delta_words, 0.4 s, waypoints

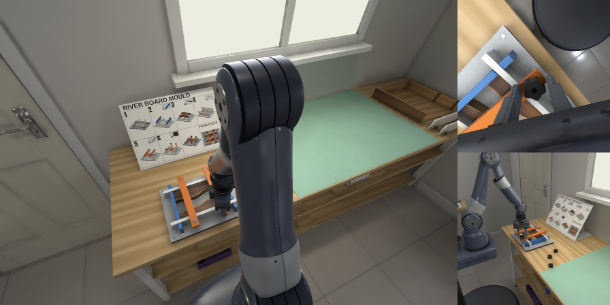R -17 664 384, 0 100 -1, -3 -1 -100, 39. Base. Camera 1524, 0 71 71, 100 0 0

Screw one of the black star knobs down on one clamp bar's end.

R right 0 ccw 47 B500500500
